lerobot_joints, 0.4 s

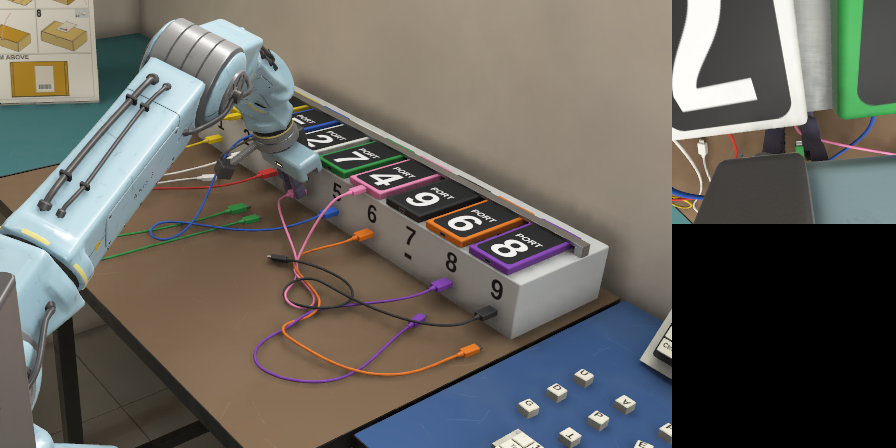R joints 28 61 21 59 -53 57 38, 739 -262 39, 22 -26 -94, -78 -63 -1, 14. Torso joints 458. Base. Camera -580 -296 679, 88 -3 -47, 0 -100 6
{"j1.pos": 27.6, "j2.pos": 61.2, "j3.pos": 21.0, "j4.pos": 59.1, "j5.pos": -53.5, "j6.pos": 57.4, "j7.pos": 38.1, "grip.pos": 20, "t1.pos": 457.7, "forward.pos": 0.0, "left.pos": 0.0, "turn_left.pos": 0.0}

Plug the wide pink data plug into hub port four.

{"j1.pos": 27.9, "j2.pos": 61.6, "j3.pos": 20.6, "j4.pos": 58.5, "j5.pos": -53.8, "j6.pos": 56.7, "j7.pos": 37.9, "grip.pos": 0, "t1.pos": 457.5, "forward.pos": 0.0, "left.pos": -0.1, "turn_left.pos": -0.1}
